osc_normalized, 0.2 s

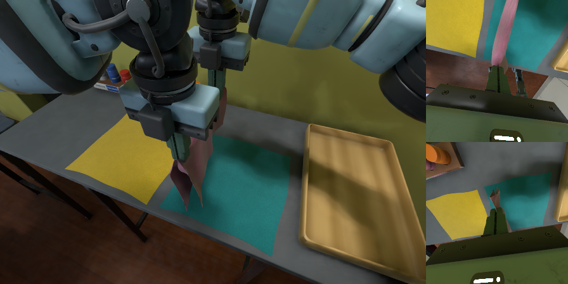R 575 -30 169, -1 0 -100, -40 -91 0, 2. L 416 39 168, 0 1 -100, -40 -91 -1, 2. Base. Head -3 49. Camera 220 -5 415, 66 -3 -75, -5 -100 0

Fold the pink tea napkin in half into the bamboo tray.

[0.000, 0.000, 0.000, 0.000, 0.000, 0.000, 1.00, 0.000, 0.000, 0.000, 0.000, 0.000, 0.000, 0.98, -0.057, -0.130, 0.000, 0.000, 0.000]
